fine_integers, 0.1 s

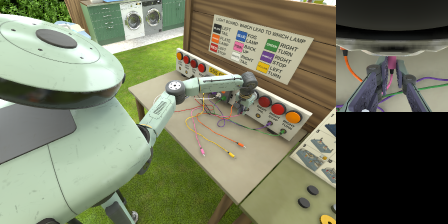R 919 -21 891, 26 0 -96, 0 -100 0, 13. Base. Camera 136 -345 1559, 43 60 -68, 81 -59 -1
91891,-2088,89095,31109,79,4194,1279,0,0,0

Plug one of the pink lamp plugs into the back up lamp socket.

92086,-2142,88936,31104,17,4206,0,4,-1,-1
